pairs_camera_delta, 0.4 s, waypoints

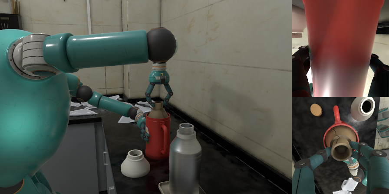R 57 27 897, 0 98 22, -99 3 -17, 37, tips 0 -26 145, 12 27 146, -12 28 146. L 57 171 929, 50 35 -79, 86 -12 50, 103, tips 0 60 146, 12 -60 147, -12 -59 147. Base. Camera 471, 0 -97 -22

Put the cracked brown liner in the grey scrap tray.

R: position x=+0 y=-5 z=-1 grip=-16 thumb thumb_x=+0 thumb_y=+15 thumb_z=-5 index index_x=+0 index_y=-13 index_z=-3 middle middle_x=+0 middle_y=-14 middle_z=-3 | L: position x=+0 y=+0 z=+0 rotation rx=+0.0 ry=+0.0 rz=+0.0 grip=-15 thumb thumb_x=+0 thumb_y=-36 thumb_z=-1 index index_x=+0 index_y=+30 index_z=+0 middle middle_x=+0 middle_y=+30 middle_z=+0 | base forward=+0 left=+0 turn_left=+0.0
